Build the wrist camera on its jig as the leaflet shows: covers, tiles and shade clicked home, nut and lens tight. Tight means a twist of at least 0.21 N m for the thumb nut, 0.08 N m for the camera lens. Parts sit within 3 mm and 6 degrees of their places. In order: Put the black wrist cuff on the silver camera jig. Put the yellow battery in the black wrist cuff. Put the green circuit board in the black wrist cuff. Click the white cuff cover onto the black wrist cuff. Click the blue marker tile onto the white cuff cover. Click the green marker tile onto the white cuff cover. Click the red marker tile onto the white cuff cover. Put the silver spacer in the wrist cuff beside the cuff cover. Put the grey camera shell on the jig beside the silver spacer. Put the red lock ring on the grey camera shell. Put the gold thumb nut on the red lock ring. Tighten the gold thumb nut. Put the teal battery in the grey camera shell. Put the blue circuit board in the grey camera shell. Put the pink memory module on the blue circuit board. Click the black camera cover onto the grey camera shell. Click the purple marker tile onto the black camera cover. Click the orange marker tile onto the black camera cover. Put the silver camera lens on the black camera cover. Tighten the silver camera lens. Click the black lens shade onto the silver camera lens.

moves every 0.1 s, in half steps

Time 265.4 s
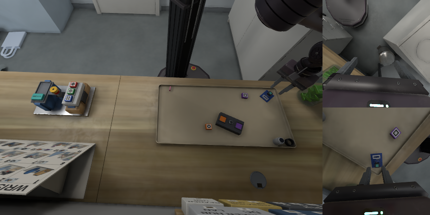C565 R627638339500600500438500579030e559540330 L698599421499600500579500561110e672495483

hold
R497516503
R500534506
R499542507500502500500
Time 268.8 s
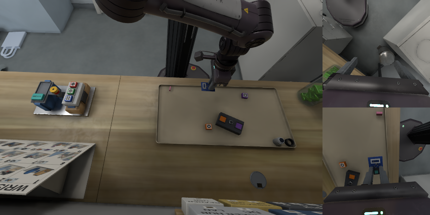C565 R549629337500600500511500599017e485531322 L697598421500600500579500561110e672495483

R394496498500536500500
R394496498500536500500
R394496498500536500500
R394496498500536500500
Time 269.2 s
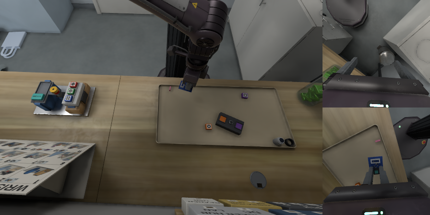C565 R526628336500600500537500593017e462525338 L697598421500600500579500561110e672495483

R395496499500536500500
R395496499500534500500
R397496498500532500500
R400496498500526500500
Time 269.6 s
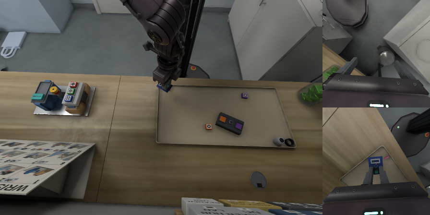C565 R503627336500600500560500580017e448517360 L697598421500600500579500561110e672495483

R407496499500520500500
R425498500499512501500e486484558
R445498500
R470498499
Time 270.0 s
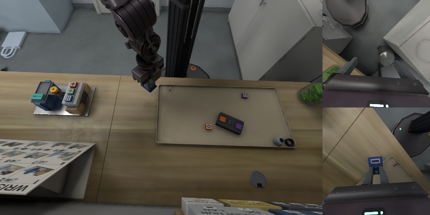C565 R488627336500600500565500576017e445512374 L697598421500600500579500561110e672495483

hold
hold
hold
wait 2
R500500503
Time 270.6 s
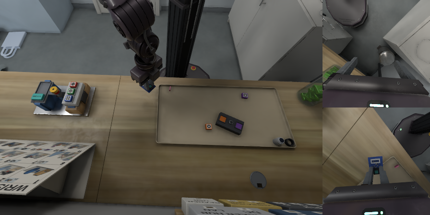C565 R488627335500600500565500576017e444512375 L697598421500600500579500561110e672495483

R503500503
hold
hold
hold
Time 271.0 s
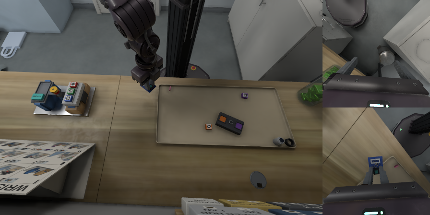C565 R489627336500600500565500576017e444512375 L697598421500600500579500561110e672495483

B497497500
B489487500
B479476500
B473469500
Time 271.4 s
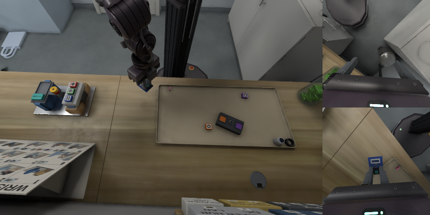C565 R483627336499600500565501576017e438512375 L692600422499600500579501561110e665495484

B473469499
R494502500501500499500 B479476499
R506498500
hold
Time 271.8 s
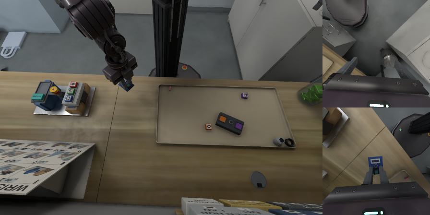C565 R465628337501600500565499576017e424512376 L674597422501600500579499561110e652495484

hold
hold
hold
hold
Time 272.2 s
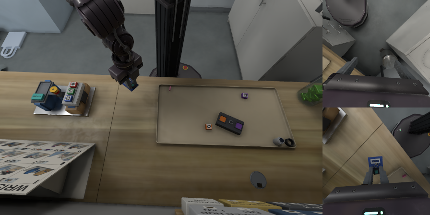C565 R470627337499600500565500576017e425512376 L679599422499600500579500561110e653495484

hold
hold
hold
hold
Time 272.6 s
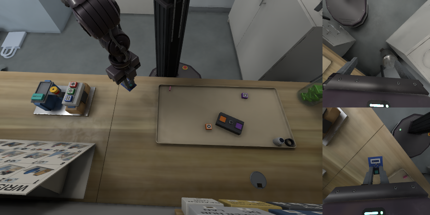C565 R469627337500600500565500576017e425512376 L678598422500600500579500561110e653495484

R476494502500502500500
R446492501500506500500
R424490502499514499500
R409486499500522500500
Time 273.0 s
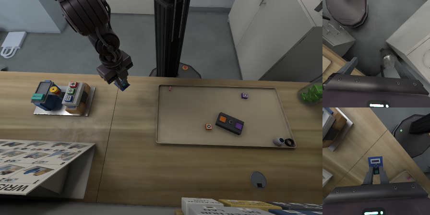C565 R459626337500600500569500572017e424509382 L678598422500600500579500561110e653495484

R402484498500528500500e500488547
R401486496500532500500e499494544
R400488498500534500500
R397486498500534500500
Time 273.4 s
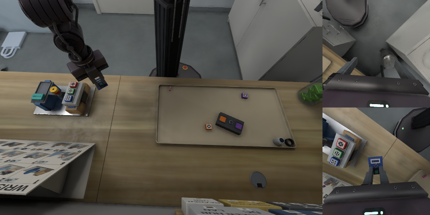C565 R437623336501600500584499554017e424506392 L678598422500600500579500561110e653495484

R397486498500534503500
R398486499500534503500
R398488499500534500500e499506504
R397488498500534500500e497512497
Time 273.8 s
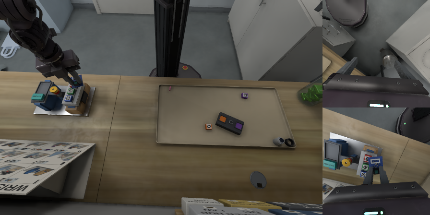C565 R415620335500600500595500530017e424506394 L678598422500600500579500561110e653495484

R398490496499534501500
R400492498499534501500
R400498498500532500500
R402506498500528500500
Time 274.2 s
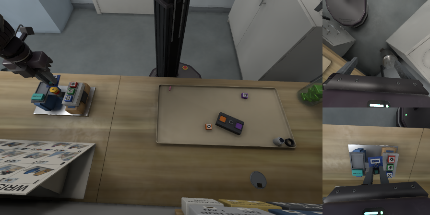C565 R393619334500600500600500505017e424509389 L678598422500600500579500561110e653495484

R414520498499520501500
R431532500500512503500
R458534501
R482530499
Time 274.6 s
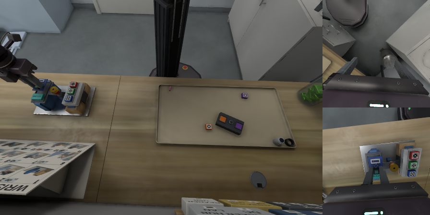C565 R378625333500600500600500495017e424516379 L678598422500600500579500561110e653495484

R494516503
hold
R502498504
hold
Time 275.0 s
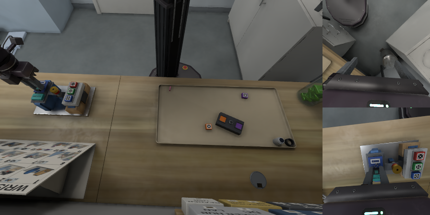C565 R377627333499600500600501495017e424517378 L678598422500600500579500561110e653495484

hold
R499504501499500499500
R499508501
R501508501
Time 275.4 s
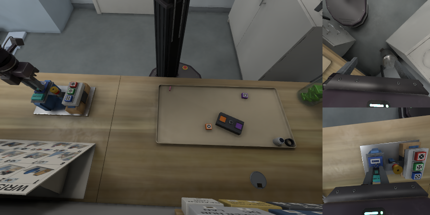C565 R377628333500600500600500495017e424518378 L678598422500600500579500561110e653495484

R501506501
R500504503
R500502503
R500502503
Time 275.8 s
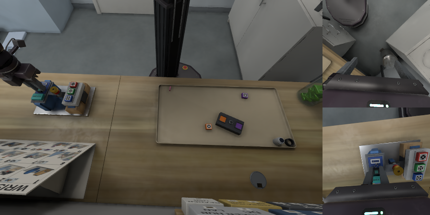C565 R377630333500600500600500495017e424519377 L678598422500600500579500561110e653495484

R500504503
R501504501
R501504501
hold
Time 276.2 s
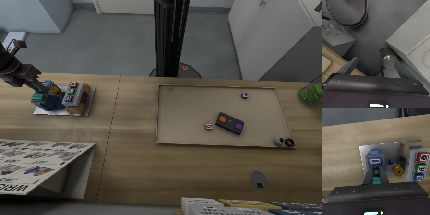C565 R377630333500600500600500495017e424520377 L678598422500600500579500561110e653495484

hold
hold
R500502503499498499515
R500502503499498499508
hold
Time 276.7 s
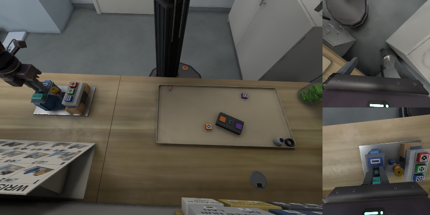C565 R377630333500600500600500496017e424520377 L678598422500600500579500561110e653495484

hold
hold
hold
R501492501
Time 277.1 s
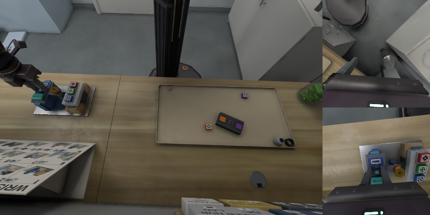C565 R377631333500600500600500496025e424520377 L678598422500600500579500561110e653495484

R501478501
R506462503500500500493
R510450504
R533452506500498500500
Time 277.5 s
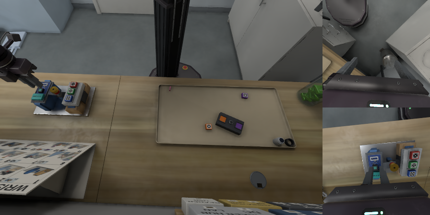C565 R379622333500600500600500496018e424515380 L678598422500600500579500561110e653495484

R565462510500494500500
R582478510500484500500
R581494508500472500500
R572506506500464497500
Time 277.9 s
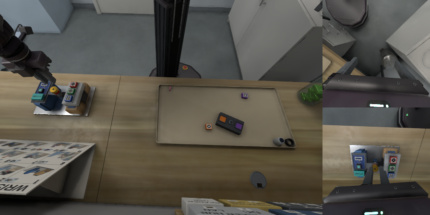C565 R396619335500600500599500512018e424508390 L678598422500600500579500561110e653495484

R560508507500462497500
R550508506500462500500e502494513
R547508506500464500500
R547508506499464499500
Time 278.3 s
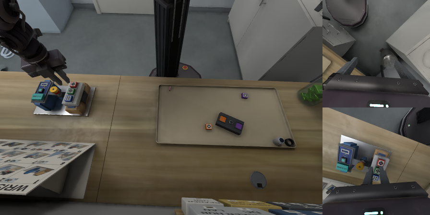C565 R407621336500600500592500539018e424506392 L678598422500600500579500561110e653495484

R548506507500462500500
R548506507500462500500
R547506506500464500500
R547508506500464500500
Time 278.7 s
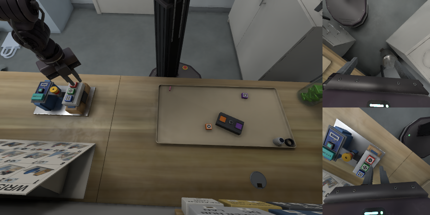C565 R418622337500600500577500563018e425503392 L678598422500600500579500561110e653495484

R547508506499462499500
R547508506499462499500
R547506506500464500500
R547506506500464500500
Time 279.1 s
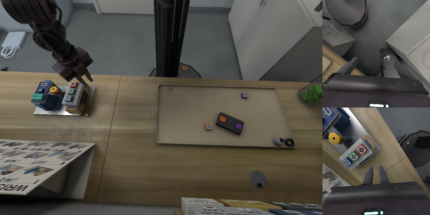C565 R428624338500600500556500583018e426501391 L678598422500600500579500561110e653495484

R547506506500464500500e500498492
R547508506500464500500e500502486
R547508506500462500500e500502486
R547508506500462500500
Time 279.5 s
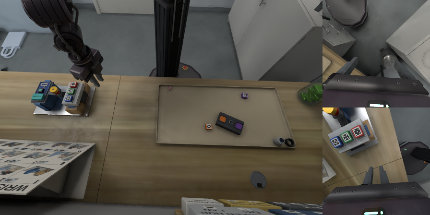C565 R438626339500600500531500595018e426501388 L678598422500600500579500561110e653495484

R547506506500464500500
R547506506500464500500
R548506505499464499500
R547508506499464499500
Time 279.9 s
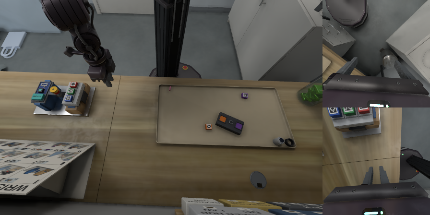C565 R448627340500600500507500600018e426501384 L678598422500600500579500561110e653495484

R547508506500462500500
R547506506500462500500
R545506505500464500500e501514473
R545508505500464500500e499516475
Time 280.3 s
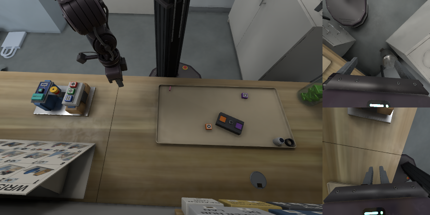C565 R460629341500600500475500597018e426503378 L678598422500600500579500561110e653495484

R547508506500462500500
R545506508500464500500
R547506506500464500500
R548506505500462500500
